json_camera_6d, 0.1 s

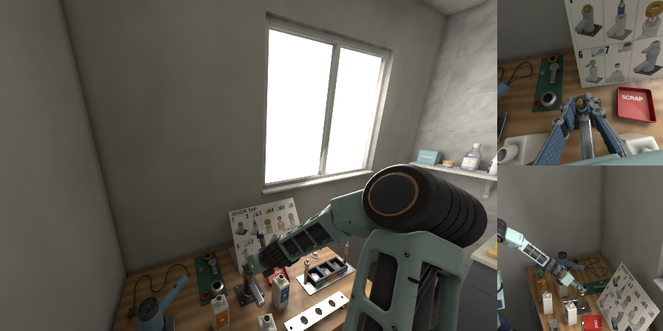R 3 419 690, -32 60 73, 85 -15 50, 22. Base. Camera 728, 0 -97 -26
{"arm": {"position": [0.003, 0.419, 0.690], "rotation": [-0.409, -0.786, 0.463, 0.854, -0.150, 0.499], "gripper": 0.022}, "base": [0.000, 0.000, 0.000]}

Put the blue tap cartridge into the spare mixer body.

{"arm": {"position": [0.004, 0.420, 0.691], "rotation": [-0.409, -0.786, 0.463, 0.854, -0.150, 0.499], "gripper": 0.046}, "base": [0.000, 0.000, 0.000]}
